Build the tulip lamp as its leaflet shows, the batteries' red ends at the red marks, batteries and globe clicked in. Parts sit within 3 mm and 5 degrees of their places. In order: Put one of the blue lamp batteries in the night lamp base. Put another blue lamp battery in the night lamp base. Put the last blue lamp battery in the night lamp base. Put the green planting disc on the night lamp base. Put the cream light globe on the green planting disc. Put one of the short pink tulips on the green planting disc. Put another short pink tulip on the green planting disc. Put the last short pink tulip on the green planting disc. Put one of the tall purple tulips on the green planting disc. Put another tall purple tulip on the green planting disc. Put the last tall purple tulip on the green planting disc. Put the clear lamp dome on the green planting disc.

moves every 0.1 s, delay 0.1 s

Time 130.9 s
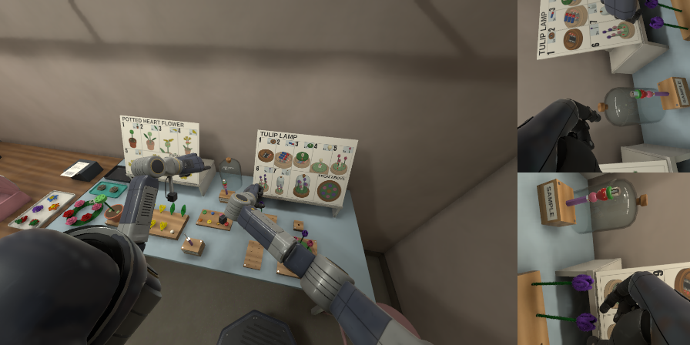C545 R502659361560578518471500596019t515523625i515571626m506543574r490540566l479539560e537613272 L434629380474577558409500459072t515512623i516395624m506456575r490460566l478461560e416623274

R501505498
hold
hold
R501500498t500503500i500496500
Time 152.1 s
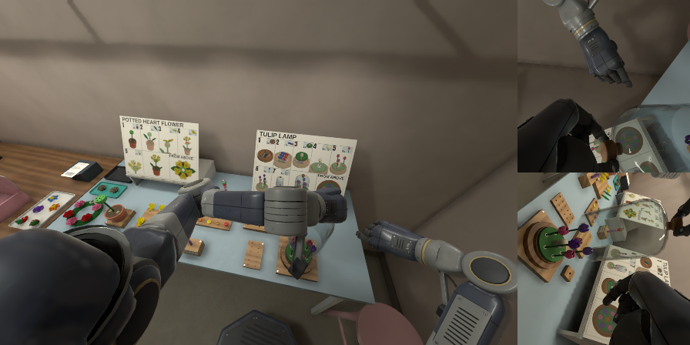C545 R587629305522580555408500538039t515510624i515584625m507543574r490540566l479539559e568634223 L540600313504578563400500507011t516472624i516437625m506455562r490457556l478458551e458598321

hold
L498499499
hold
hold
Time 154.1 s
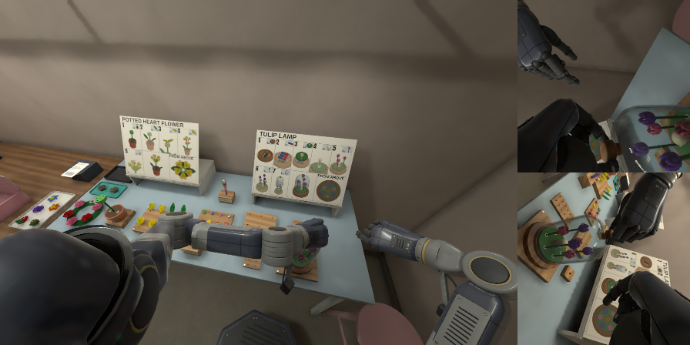C545 R587628305522580555408500538039t515510624i515584625m507543574r490540566l479539559e568634223 L540635313505578563400501507011t515472624i516437625m506455562r490457556l478458551e440615307

L499500499t501489497i501510497
L500502499t500496499i500503499
L500505499t500501500i500499500
L500503499t500502500i501498500
Lt500504500i500498500
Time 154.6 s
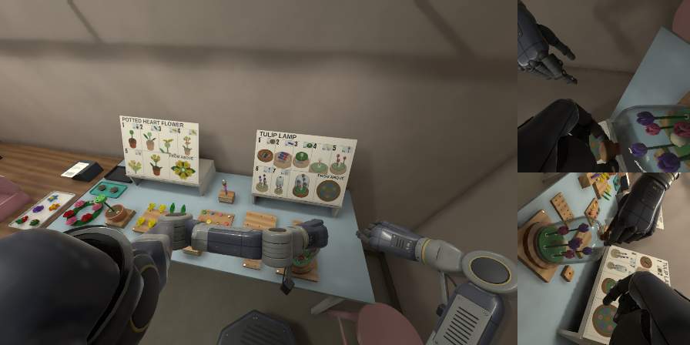C545 R587628305522580555408500538039t515510624i515584625m507543574r490540566l479539559e568634223 L540636313505578563400501507013t515473624i515435625m506455562r490457556l478458551e440616306

Lt500505500i500497500
L499498499t500511500i500487500m500501505r500500503l500502504
L499490499t500518500i500480500m500502507r500501504l500501503
L498481499t500518500i500480500m500501508r500502507l501502506
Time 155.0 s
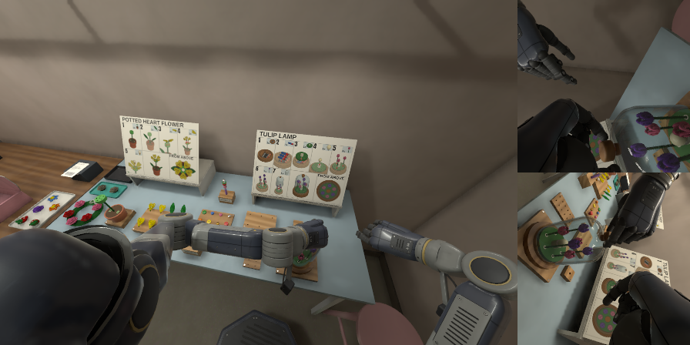C545 R587628305522580555408500538039t515510624i515584625m507543574r490540566l479539559e568634223 L540635313505578563400501507029t515484624i516423626m506456566r490458558l478460553e441615307

L493473500t500512500m500501507r500501504l501500504
L486468501m500500505r500499504l500500503
L474469502r500500502l500500502
L463475503r500500502e471490501
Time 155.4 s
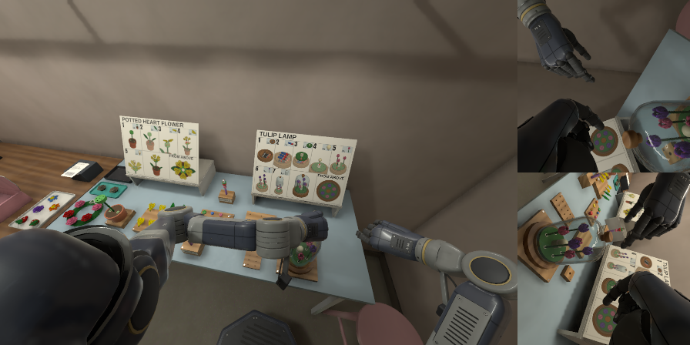C545 R587629305522580555408500538039t515510624i515584625m507543574r490540566l479539559e568634223 L534622314505578563400501507047t515496624i515411625m506457574r490458564l478460557e439612310

L457484504e459492492
L455493504r500501501l501500501e451494481
L457504504r500501501
L463514503
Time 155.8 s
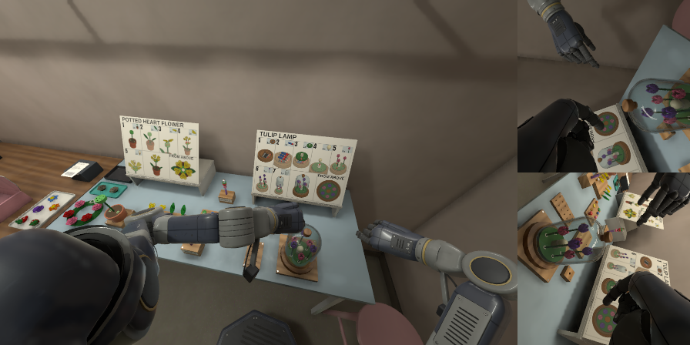C545 R587628305522580555407500538039t515510624i515584625m507543574r490540566l479539559e568634223 L515619316505578563400501507047t515496624i515411625m506456574r490460565l479460559e418609302

L477519501r500500501l500501501
L490518500
L497511500
hold
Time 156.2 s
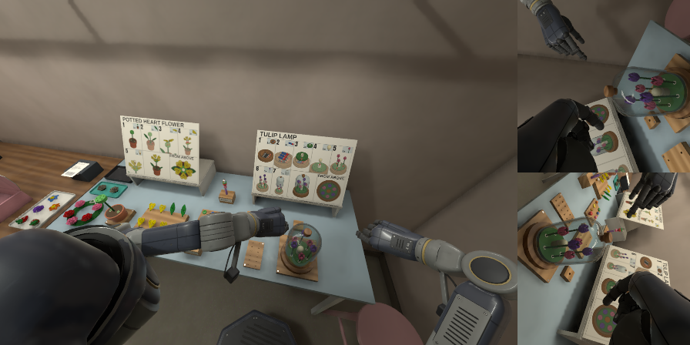C545 R587628305522580555408500538039t515510624i515584625m507543574r490540566l479539559e569634223 L509626317505578563400501507047t515496624i515411625m506456574r490460566l478461560e407608292

hold
hold
hold
hold
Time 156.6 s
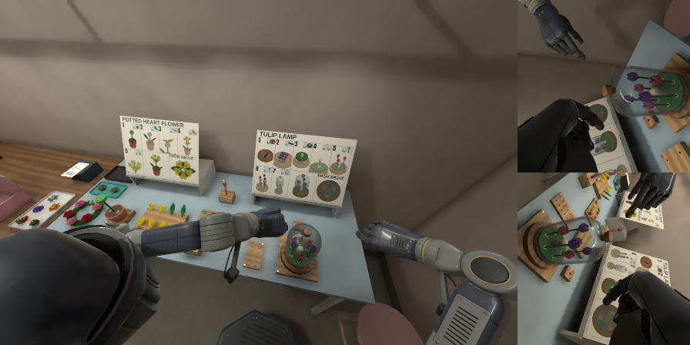C545 R587628305522580555408500538039t515510624i515584625m507543574r490540566l479539559e569634223 L509626317505578563400501507047t515496624i515411625m506456574r490460566l478461560e407608292

L500500499
hold
hold
hold
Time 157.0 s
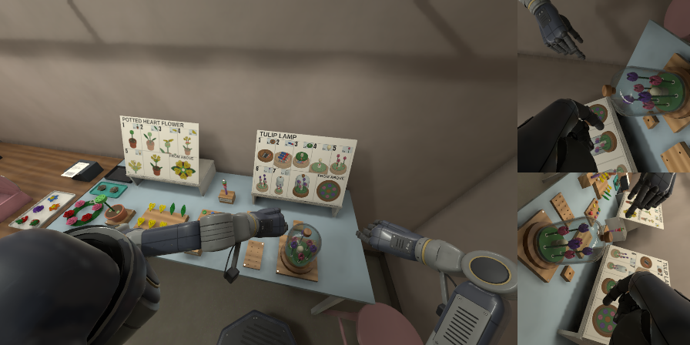C545 R587628305522580555408500538039t515510624i515584625m507543574r490540566l479539559e568634223 L509626317505578563400501507047t515496624i515411625m506456574r490460566l478461560e407608292

hold
hold
hold
hold
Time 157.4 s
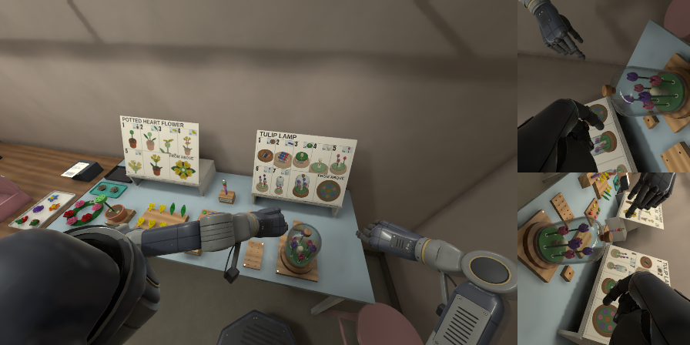C545 R587628305522580555408500538039t515510624i515584625m507543574r490540566l479539559e569634223 L509626317505578563400501507047t515496624i515411625m506456574r490460566l478461560e407608292

done
